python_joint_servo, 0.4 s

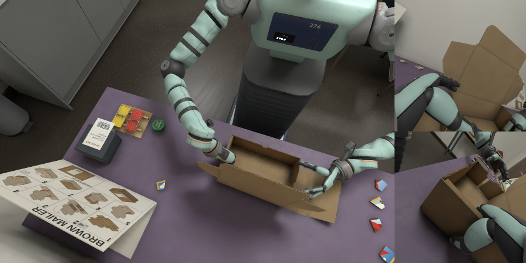R joints 54 41 -42 89 105 -84 -18, 514 -110 13, 0 -7 -100, 9 99 -7, 3, tips 14 30 103, 24 45 102, 4 47 102. L joints 34 63 -48 108 68 7 66, 518 135 105, 12 -97 -22, -99 -9 -11, 81, tips 13 11 103, 18 -90 104, 4 -89 105. Torso joints 211. Base. Camera 768 -76 850, -36 -19 -91, -34 94 -6
right.servo_j([0.944, 0.715, -0.736, 1.545, 1.828, -1.472, -0.310])
right.gripper.move(0.003)
right.move_thumb(0.014, 0.030, 0.103)
right.move_index(0.024, 0.045, 0.102)
right.move_middle(0.004, 0.047, 0.102)
left.servo_j([0.601, 1.107, -0.834, 1.890, 1.194, 0.116, 1.152])
left.gripper.move(0.081)
left.move_thumb(0.013, 0.011, 0.103)
left.move_index(0.018, -0.090, 0.104)
left.move_middle(0.004, -0.089, 0.105)
torso.move(0.211)
base.move(0.000, 0.000, 0.000)

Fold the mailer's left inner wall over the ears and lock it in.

right.servo_j([0.937, 0.707, -0.738, 1.535, 1.825, -1.469, -0.326])
right.gripper.move(0.000)
right.move_thumb(0.017, 0.061, 0.086)
right.move_index(0.016, 0.032, 0.096)
right.move_middle(0.004, 0.042, 0.100)
left.servo_j([0.328, 0.880, -0.244, 2.073, 1.017, -0.740, 1.558])
left.move_thumb(0.013, 0.011, 0.104)
left.move_index(0.018, -0.089, 0.104)
